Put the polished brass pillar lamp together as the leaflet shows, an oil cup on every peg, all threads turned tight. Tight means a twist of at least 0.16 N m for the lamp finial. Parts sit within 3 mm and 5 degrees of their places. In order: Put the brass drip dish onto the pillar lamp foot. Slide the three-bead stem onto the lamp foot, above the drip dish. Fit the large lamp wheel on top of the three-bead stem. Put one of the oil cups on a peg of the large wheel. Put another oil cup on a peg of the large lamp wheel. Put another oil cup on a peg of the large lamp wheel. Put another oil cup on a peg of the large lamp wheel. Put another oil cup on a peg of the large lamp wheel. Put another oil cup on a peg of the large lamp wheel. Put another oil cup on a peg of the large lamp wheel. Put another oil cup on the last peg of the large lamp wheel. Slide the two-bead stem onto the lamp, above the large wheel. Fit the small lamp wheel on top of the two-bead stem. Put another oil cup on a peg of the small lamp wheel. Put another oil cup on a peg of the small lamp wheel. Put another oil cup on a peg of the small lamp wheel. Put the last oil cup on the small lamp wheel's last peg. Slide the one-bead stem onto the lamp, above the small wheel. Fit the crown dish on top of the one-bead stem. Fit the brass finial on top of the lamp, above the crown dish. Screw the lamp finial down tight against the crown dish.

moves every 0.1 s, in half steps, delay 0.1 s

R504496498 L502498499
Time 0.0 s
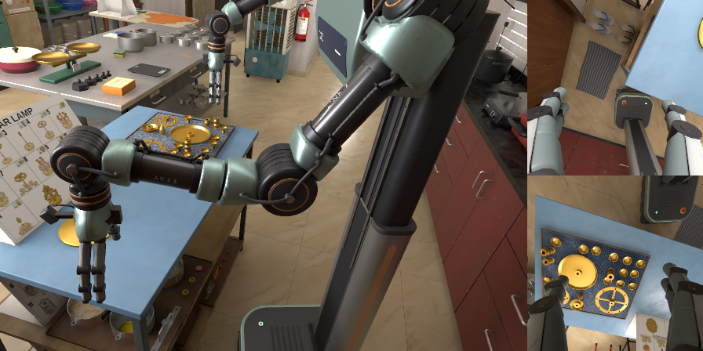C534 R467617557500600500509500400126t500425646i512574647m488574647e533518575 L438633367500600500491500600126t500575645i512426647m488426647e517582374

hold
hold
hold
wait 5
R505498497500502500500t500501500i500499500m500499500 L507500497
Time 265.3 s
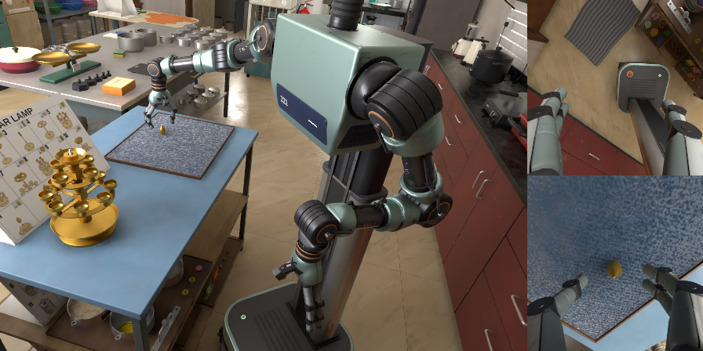C534 R406671597500600500418500443077t500452646i512546647m488546647e475588567 L537672385500600500457500590126t500575645i512426647m488426647e608620419

hold
Rt500502500i500499500m500499500
R504510502t500505500i500496500m500495500
R506526504
R506534502500498502500t500504500i500496500m500495500
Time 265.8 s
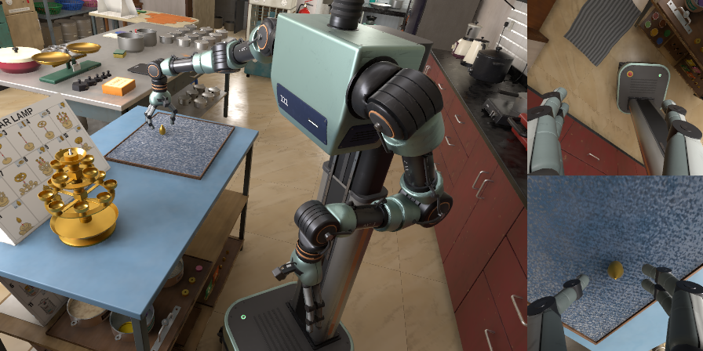C534 R407675598500600500418500443070t500456646i512543647m488543647e474590565 L537672385500600500457500590126t500575645i512426647m488426647e608620419

R504532502t500504500i500495500m500495500
R502520500502500500500t500504500m500495500
Rt500505500i500495500m500495500
R502498498t500505500i500495500m500495500
Rt500505500i500495500m500495500
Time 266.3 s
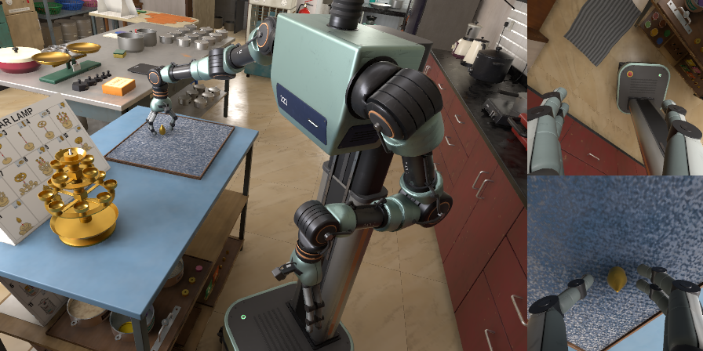C534 R407680598500600500418500442057t500462646i512537647m488536647e472592562 L537672385500600500457500590126t500575645i512426647m488426647e608620419

Rt500505500i500495500m500495500
Rt500505500i500494500m500495500
Rt500505500i500494500m500495500
Rt500506500i500494500m500494500
Rt500506500i500494500m500494500
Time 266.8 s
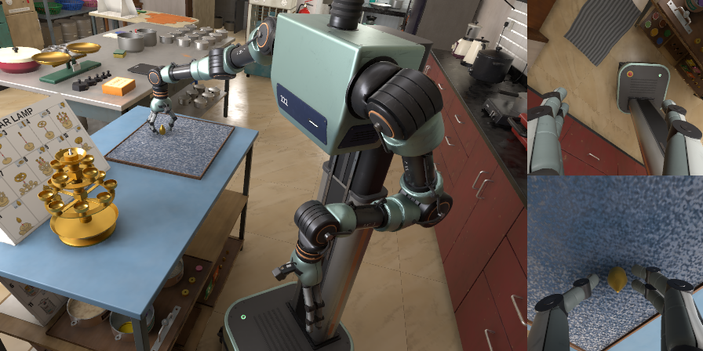C534 R407680598500600500418500442042t500470646i512529647m488529647e472592562 L537672385500600500457500590126t500575645i512426647m488426647e608620419

Rt500506500i500494500m500494500
Rt500506500i500494500m500494500
Rt500506500i500494500m500494500
Rt500506500i500494500m500494500
Rt500506500i500494500m500494500
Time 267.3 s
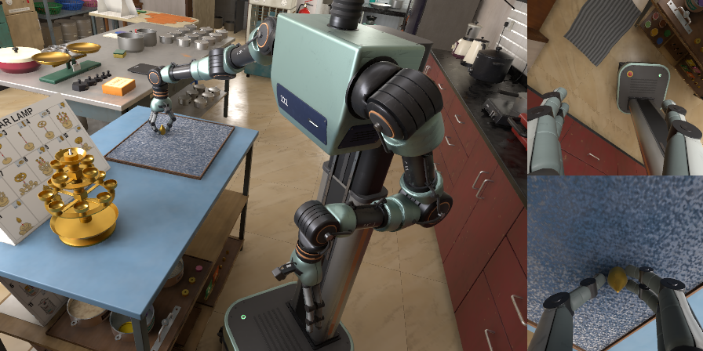C534 R407680598500600500418500442024t500479646i512520647m488520647e472592562 L537672385500600500457500590126t500575645i512426647m488426647e608620419

Rt500506500i500498500m500494500
Rt500503500i500499499m500494500
Rt500504498i500495498m500497499
Rt500508496i500491497m500494497
Rt500510496i500490497m500493497
Rm500493497
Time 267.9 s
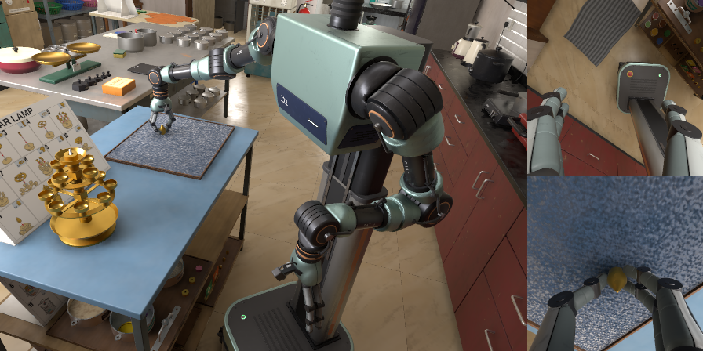C534 R407680598500600500418500442017t500483645i512518647m488516647e472592562 L537672385500600500457500590126t500575645i512426647m488426647e608620419

hold
hold
R502496500 L502498498
R502488500e498492498 L502492498e498492502
R502476498e500480498 L502480500e498478504
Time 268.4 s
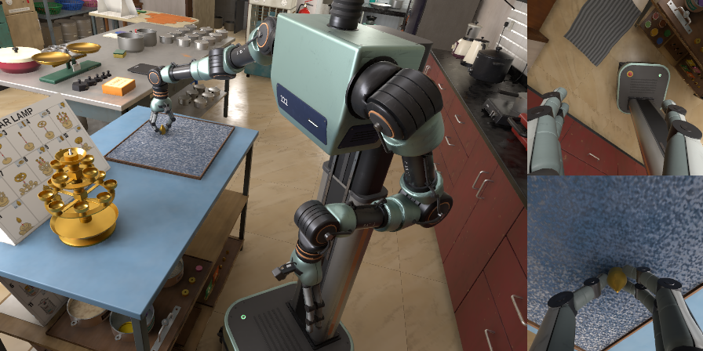C534 R407679598500600500418500442017t500483645i512518647m488516646e472592562 L537671385500600500457500590126t500575645i512426647m488426647e608619419

R502464498e500468500 L502468500e498466504
R504456500t500510496e502460502 L502460498e498462502
R504446500t500511496i500490497m500492498e507454508 L502450498e498460502
R502444498t500512495m500492497e507454510 L504448498e498460502
R502450498t500513495i500489497m500491497e502458504 L502454498e498460502
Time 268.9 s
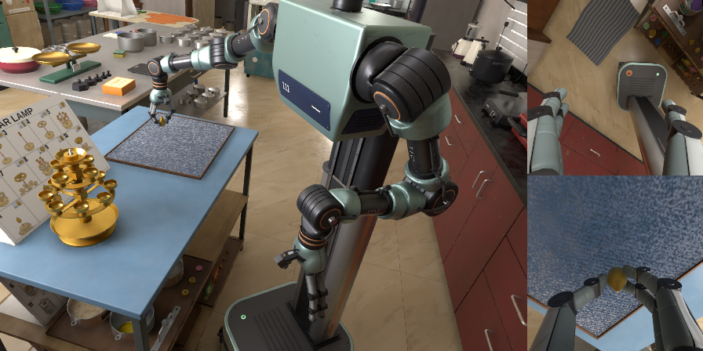C534 R407667598500600500418500442017t500483645i512518647m488516647e473581563 L537660385500600500457500590126t500575645i512426647m488426647e608609419

R502456498i500489496e500458500 L502458498e498458502
R502458498e500460498 L502460498e498458502
R502460498i500488496e498462498 L502464498e500460502
R504458498e500462500 L502462498e498460502
R504456498e500458500 L502458500e498458504
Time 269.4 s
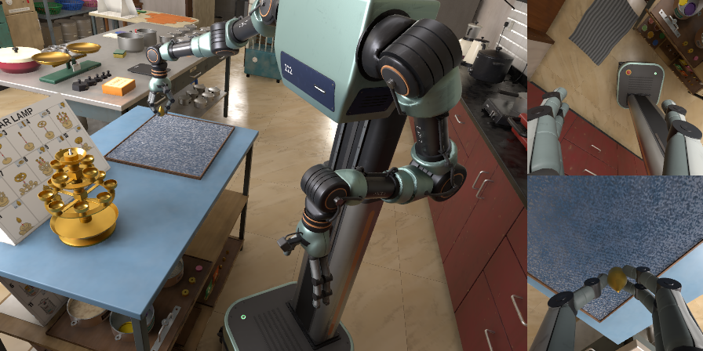C534 R407656598500600500418500442016t500483645i512518647m488516647e473570563 L537649385500600500457500590126t500575645i512426647m488426647e608598419

R502454500e498458498 L502458500e498456504
R502456498e498460498 L504460498e500458502
R502454498e500458500 L504458498e500458502
R504454500e500458500 L502458498e498460502
R504456500e500458500 L502458498e498460502
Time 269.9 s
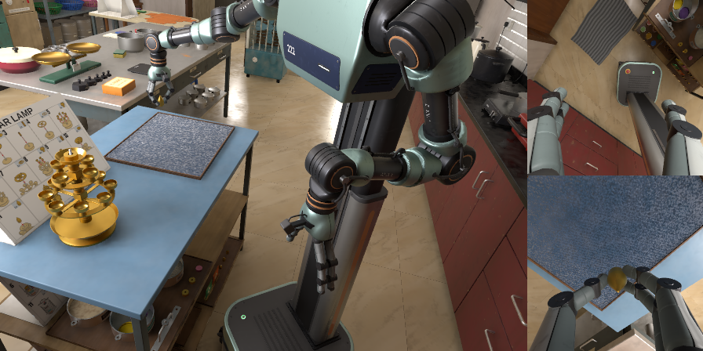C534 R407645598500600500418500442016t500483645i512518647m488516647e473558563 L537637385500600500457500590126t500575645i512426647m488426647e608587419

R502456498e500460498 L502460498e498460502
R502460498e498462496 L502464498e498460504
R502468498e493466490 L502470498e500458504
R504478498e491476489 L502482498e500468504
hold
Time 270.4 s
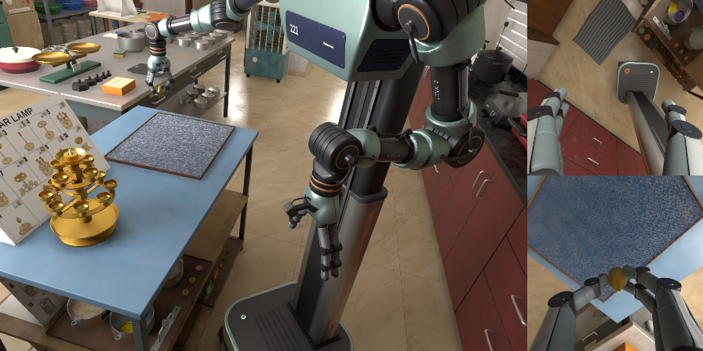C534 R407636598500600500418500442016t500483645i512518647m488516647e472549562 L537629385500600500457500590126t500575645i512426647m488426647e608576419

L504498500
hold
hold
hold
R496494470500486500500
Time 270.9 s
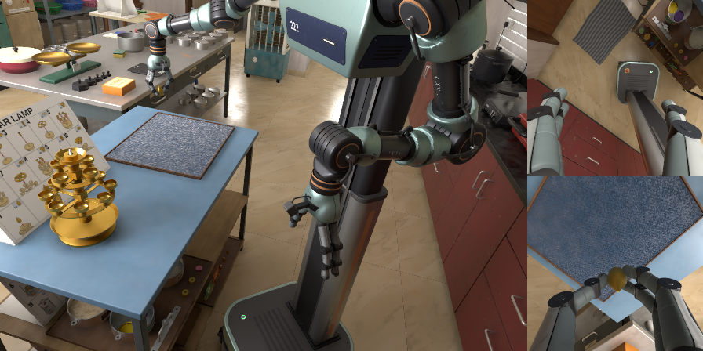C534 R407636598500600500418500442016t500483645i512518647m488516647e472549562 L537628385500600500457500590126t500575645i512426647m488426647e608576419

R488494439500472500500
R481494403500456500500
R478492379500442500500
R477492367500436500500
R475490365498436500500
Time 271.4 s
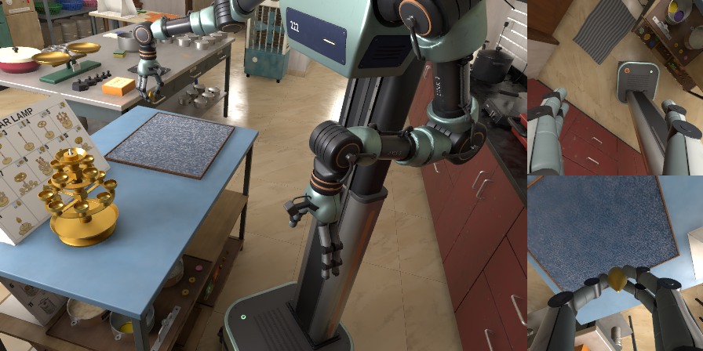C534 R401635571500600501452501413016t500483645i512518647m488516647e477553562 L537628385500600500457500590126t500575645i512426647m488426647e608576419

R477488369498438500500
R477486367498436500500
R481484369500436500500
R483482369500438500500
R485478369498438500500
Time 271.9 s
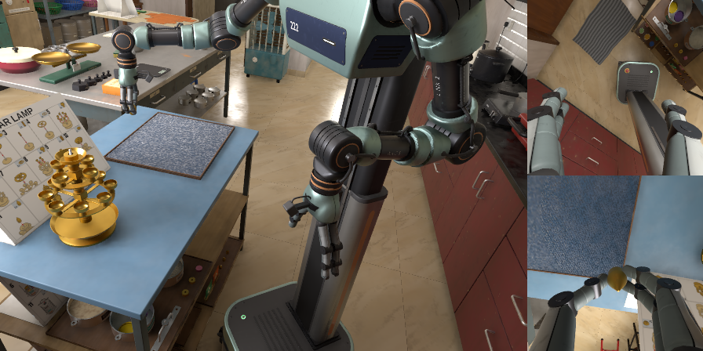C534 R395632535500600500510500400016t500484645i512518647m488515646e473565547 L537628385500600500457500590126t500575645i512426647m488426647e608576420

R487476365498436500500
R491474368500438500500
R493472368500438500500
R495468370500438500500
R497464368498438500500
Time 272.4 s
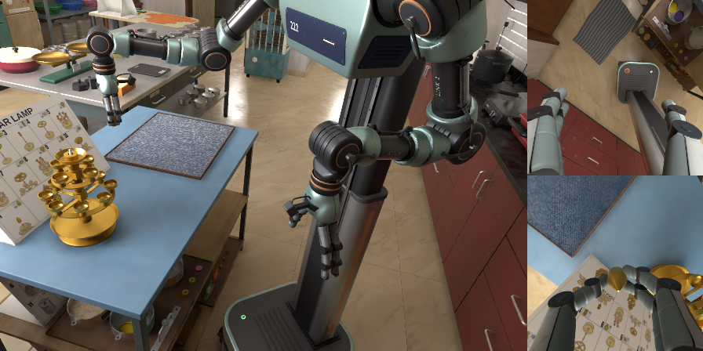C534 R392626499500600500565500424016t500484645i512518647m488515646e468573522 L537628385500600500457500590126t500575645i512426647m488426647e608576420

R499464372500440500500
R502464374500440502500
R503460369500438502500
R505458369500438500500
R505458371500438500500
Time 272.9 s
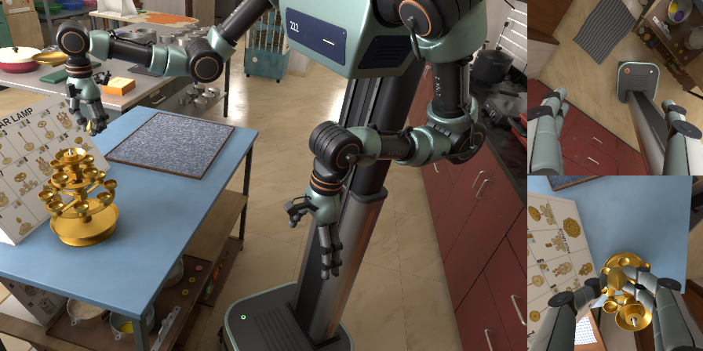C534 R392615460500600500598500478016t500484645i512518647m488515646e464571493 L537628384500600500457500590126t500575645i512426647m488426647e608576420

R506462379500440500500
R506478405500454500500
R504496436498470500500
R504502468498486500500
hold
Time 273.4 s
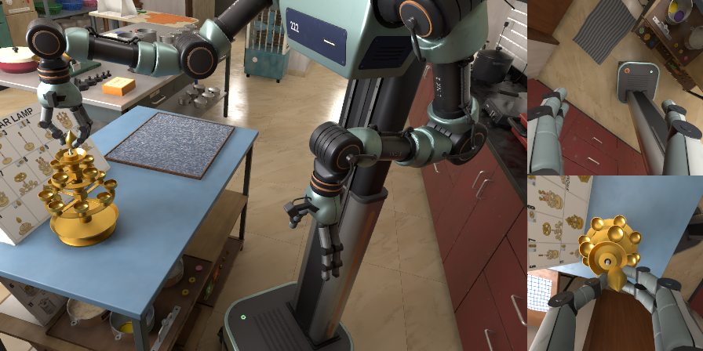C534 R392612440501600500600499509016t500484645i512518647m488515646e462563477 L537629384500600500457500590126t500575645i512426647m488426647e608576420

hold
hold
hold
R502496500
hold
R500496502
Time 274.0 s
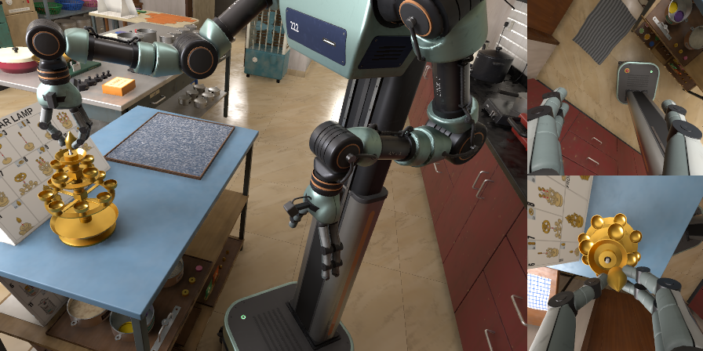C534 R392612441501600500600499508016t500484645i512518647m488515646e462563477 L537629384500600500457500590126t500575645i512426647m488426647e608576420

R500496504500498500500
hold
hold
hold
R491502511502500498500
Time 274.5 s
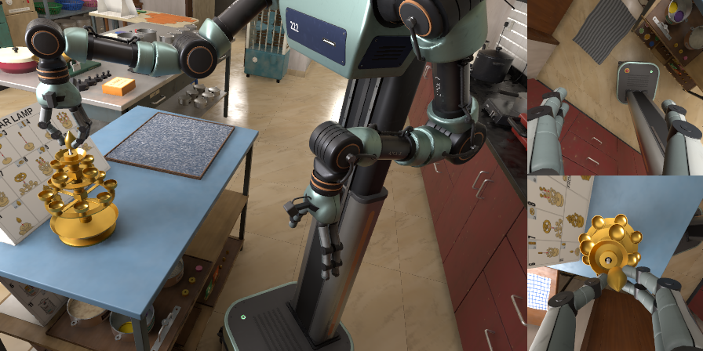C534 R392612441501600500600499509016t500484645i512518647m488515646e462563477 L537628384500600500457500590126t500575645i512426647m488426647e608576420

R481508519504500496500
R483512517504500498500
R493512511
R500510504
R504508502
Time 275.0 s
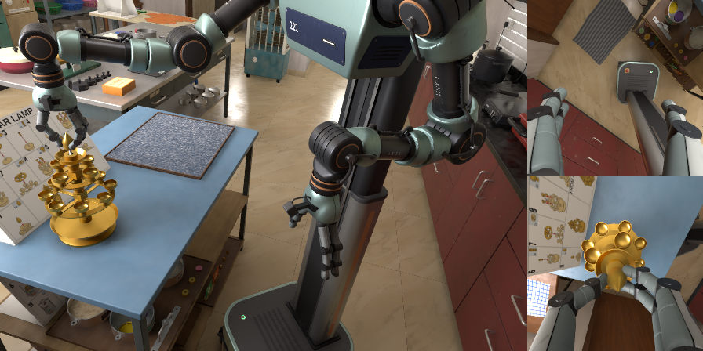C534 R388615444503600502600497509016t500484645i512518647m488515646e459560478 L537629384500600500457500590126t500575645i512426647m488426647e608576420

R504510500
R502510500
hold
hold
R502500504500550500500
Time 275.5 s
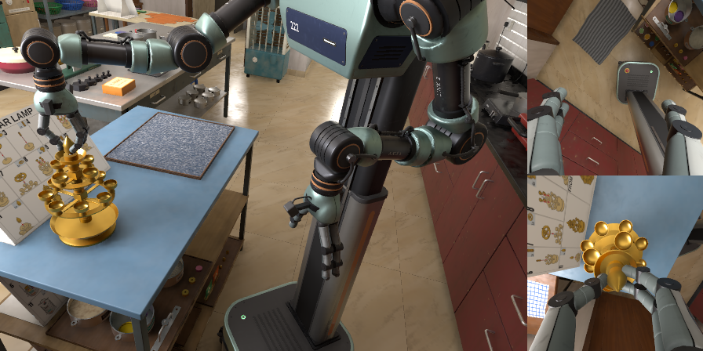C534 R388617444502600502600497509016t500483645i512517647m488515646e459560478 L537628384500600500457500590126t500575645i512426647m488426647e608576420

R502500504500598500500
R504500504500616498500
R506500506500616498500
R506500506500616500500
R508500503500616500500
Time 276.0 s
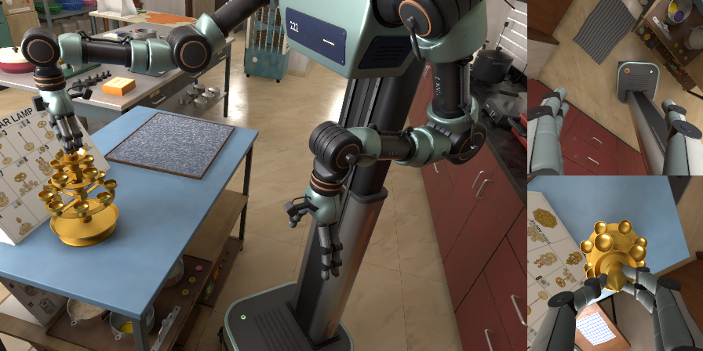C534 R388617445503600499561497421016t500483645i512517647m488515646e459561479 L537629384500600500457500590126t500575645i512426647m488426647e608576420

R508500503500616500500
R510500501500616500500
R510500501500612500500
R510500499500612498500
R510500497500608498500
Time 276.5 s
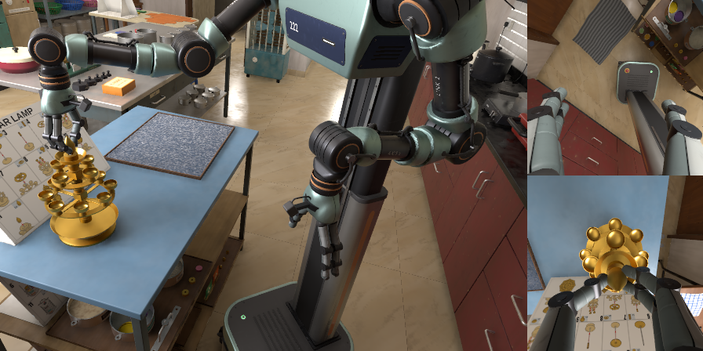C534 R389617445501600497459497409016t500483645i512517647m488515646e461564481 L537628384500600500457500590126t500575645i512426647m488426647e608576420

R510500497500610500500
R510500495500610500500
R508500495498608500500
R508500493498610500500
R506500494500610500500
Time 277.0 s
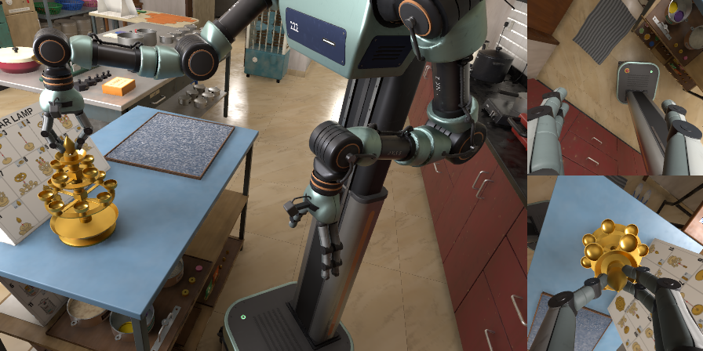C534 R390617445497600497400497491016t500484645i512517647m488516646e463566481 L537628385500600500457500590126t500575645i512426647m488426647e608576420

R506500494500608500500
R504500494500610500500
R504500494500608500500i500489496m500490496
R502500494500608500500
R500500494498608500500
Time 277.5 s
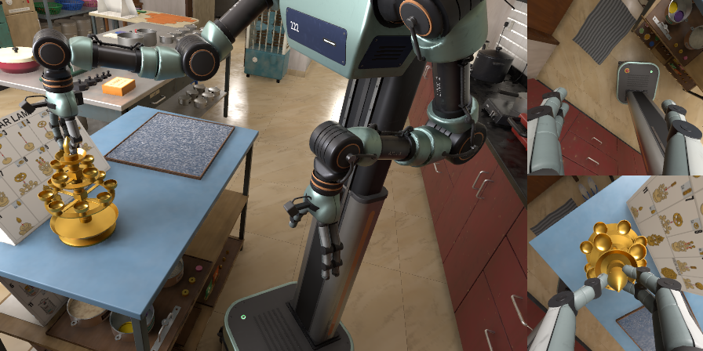C534 R390617444496600501441497580016t500484645i512518647m488516646e463565479 L537628385500600500457500590126t500575645i512426647m488426647e608576420

R500500496498614500500
R500500496500614500500
R498500498500614500500
R498500498500614500500
R498500500500614500500
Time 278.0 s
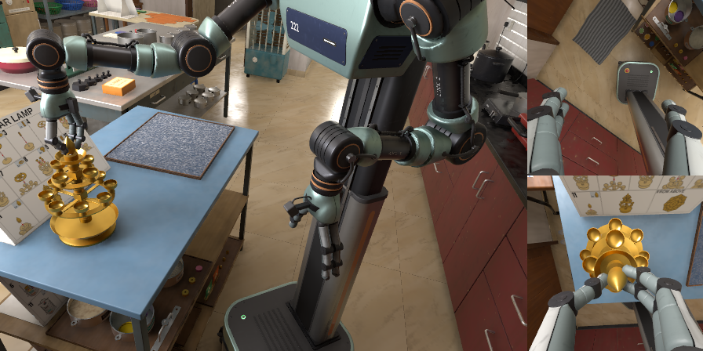C534 R389618444499600504543497590015t500484645i512518647m488515646e460562477 L537628384500600500457500590126t500575645i512426647m488426647e608576420

R500500502500594500500
R500500502500546500500
R502500500
hold
hold
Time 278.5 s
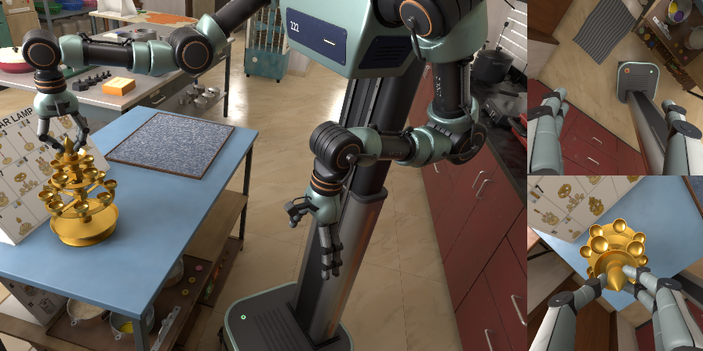C534 R389617444501600504577497564015t500484645i512518647m488515646e459561477 L537628384500600500457500590126t500575645i512426647m488426647e608576420

R502498500500500500500
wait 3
R502500502500498500500t500508497i500492498m500494498
R502500502500496500500t500502500i500498500m500499500
R502500502500494500500t500499500i500501500m500501500
R502500502500484500500t500498500i500502500m500502500
